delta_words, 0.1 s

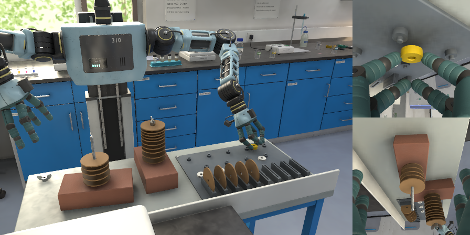R -361 310 653, 37 93 5, -14 0 99, 112, tips 19 -66 131, 19 66 131, -19 66 131, -19 -66 131. L 300 498 923, 45 79 -41, 67 0 74, 22, tips 18 19 130, 19 -19 131, -19 -8 127, -19 8 126. Base. Camera 534, 0 39 92, 100 0 0

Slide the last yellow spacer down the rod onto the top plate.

R right 0t500500500i500500500m500500500r500500500 L left 17 up 53 cw 2 close 15t500494499i500509498m500498502r500503502 B500500500
